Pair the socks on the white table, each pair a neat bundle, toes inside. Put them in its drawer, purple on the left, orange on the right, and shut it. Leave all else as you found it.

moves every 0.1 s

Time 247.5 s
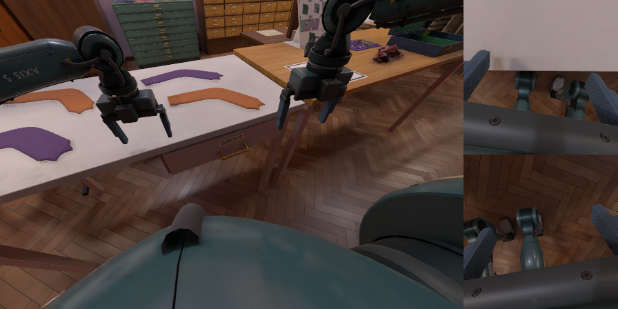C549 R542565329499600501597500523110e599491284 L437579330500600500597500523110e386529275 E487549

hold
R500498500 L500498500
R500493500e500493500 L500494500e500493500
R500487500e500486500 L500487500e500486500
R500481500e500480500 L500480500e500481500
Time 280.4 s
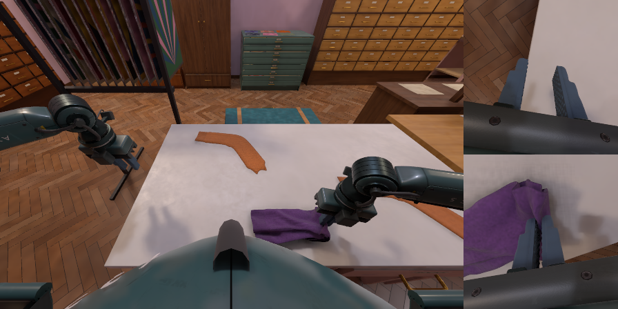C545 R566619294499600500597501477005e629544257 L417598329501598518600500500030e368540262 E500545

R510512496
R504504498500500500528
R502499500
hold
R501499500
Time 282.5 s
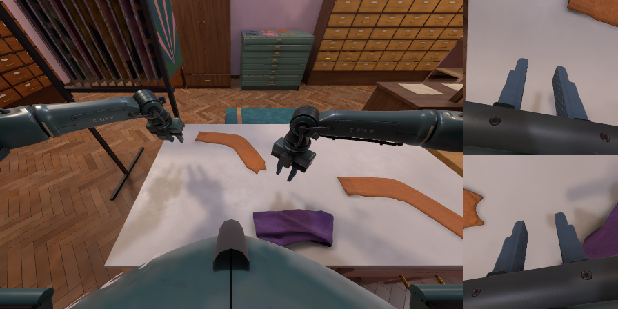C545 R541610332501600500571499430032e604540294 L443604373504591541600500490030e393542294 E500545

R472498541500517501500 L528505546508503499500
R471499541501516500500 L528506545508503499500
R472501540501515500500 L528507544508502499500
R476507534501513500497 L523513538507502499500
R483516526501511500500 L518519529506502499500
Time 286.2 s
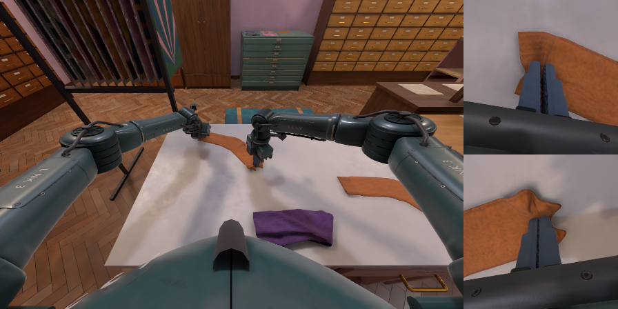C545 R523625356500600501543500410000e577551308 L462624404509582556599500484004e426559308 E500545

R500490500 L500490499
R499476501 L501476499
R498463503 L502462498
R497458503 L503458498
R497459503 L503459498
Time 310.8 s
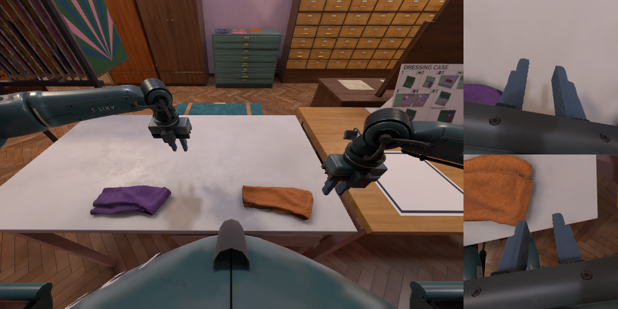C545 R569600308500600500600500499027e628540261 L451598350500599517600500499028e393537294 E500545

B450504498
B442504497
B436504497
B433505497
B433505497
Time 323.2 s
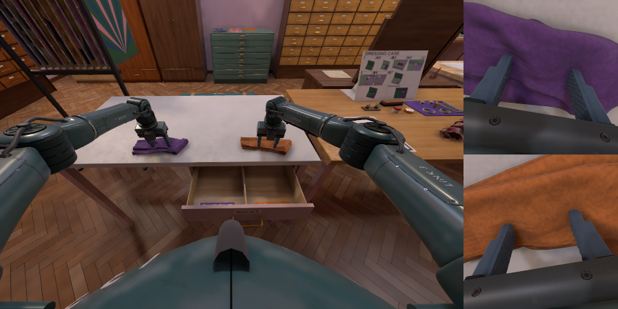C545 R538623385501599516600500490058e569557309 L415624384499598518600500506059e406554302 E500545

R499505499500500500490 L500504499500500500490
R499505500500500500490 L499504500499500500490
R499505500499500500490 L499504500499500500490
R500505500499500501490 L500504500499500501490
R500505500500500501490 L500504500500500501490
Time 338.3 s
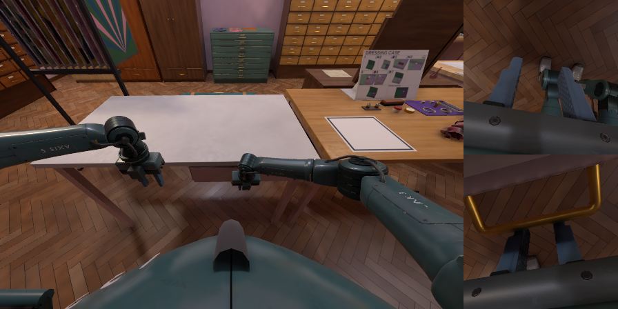C545 R511657348500598519600500502028e572576301 L432614323500600501600500501042e376543276 E500545

hold
hold
hold
R501498498501500500500
R502491481
R505484461501500500505
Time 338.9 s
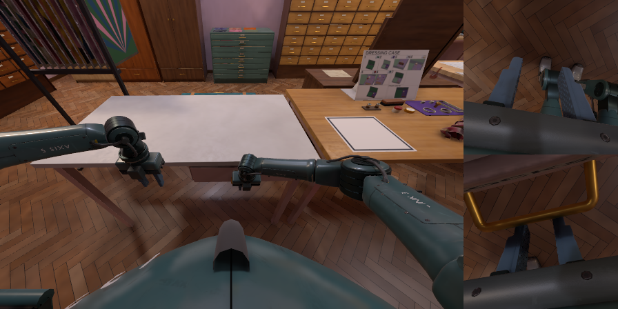C545 R512656345500598520600500502028e574575301 L432614323500600501600500501042e376543276 E500545

R514476458
R523470464500501500511
R529467470
R531465473499500500516
R533464475
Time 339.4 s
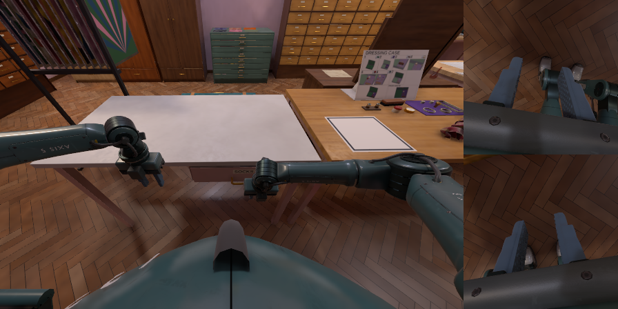C545 R523640327499598521600500501036e594567296 L432614323500600501600500501042e376543276 E500545

R531466477
R519479485
R507492494
hold
hold
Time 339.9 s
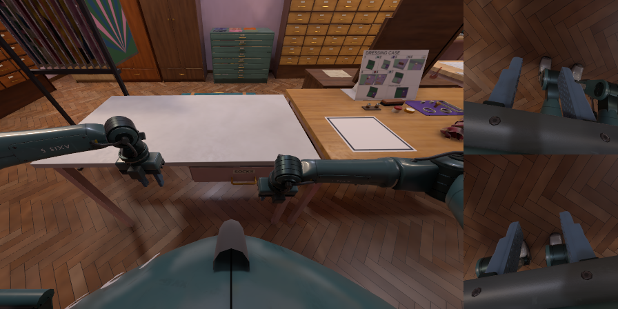C545 R532631321500598521600500501044e604562291 L432614323500600501600500501042e376543276 E500545

hold
hold
hold
hold
hold
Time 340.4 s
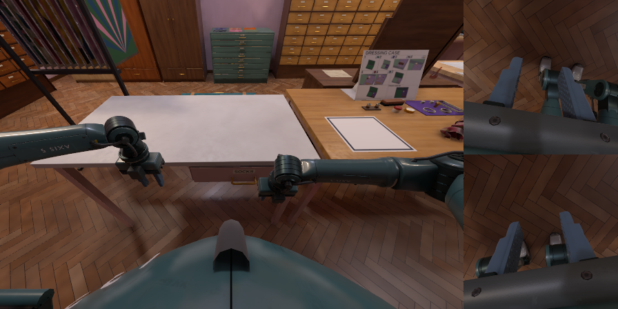C545 R532631321500598521600500501044e603562291 L432614323500600501600500501042e376543276 E500545

hold
hold
hold
hold
hold
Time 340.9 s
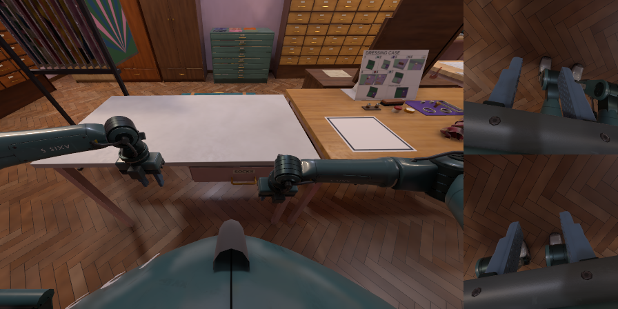C545 R532631321500598521600500501044e603562291 L432614323500600501600500501042e376543276 E500545

done
